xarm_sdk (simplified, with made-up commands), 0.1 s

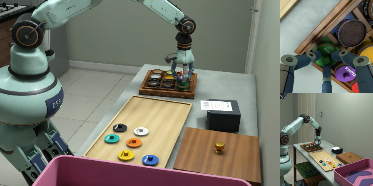R 554 259 866, 1 0 -100, -34 94 0, 23, tips 0 -20 146, 16 10 146, -17 11 146. Base. Camera 765 -1198 1484, -25 87 -42, 96 27 0
arm.set_servo_cartesian([554.4, 259.5, 865.8, -179.9, 0.7, -160.4])
arm.set_gripper_position(140)
arm.move_thumb(0.0, -20.1, 145.8)
arm.move_index(15.7, 10.3, 145.9)
arm.move_middle(-16.7, 11.3, 146.2)
base.move(0.0, 0.0, 0.0)

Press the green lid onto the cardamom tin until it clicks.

arm.set_gripper_position(167)
arm.move_thumb(0.0, -21.8, 146.8)
arm.move_index(18.8, 10.8, 146.9)
arm.move_middle(-19.1, 11.7, 146.2)
